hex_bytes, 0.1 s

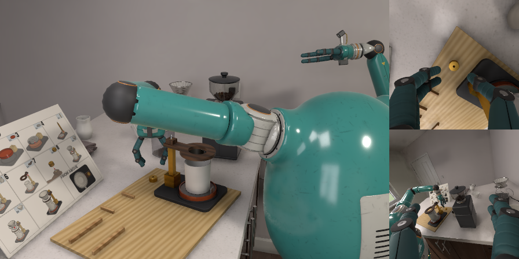R 438 187 1277, -100 7 -5, -3 30 95, 126, tips 0 -75 146, 12 74 147, -12 74 147. L -147 491 1015, -1 100 -2, 100 1 2, 49, tips 0 34 145, 12 -33 146, -12 -32 147. Base. Camera 579, 0 35 94, 100 1 0

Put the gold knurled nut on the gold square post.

80080080080080080000080080080080080080080080080080180680D8008008009B6800800800800800800800800800800800800
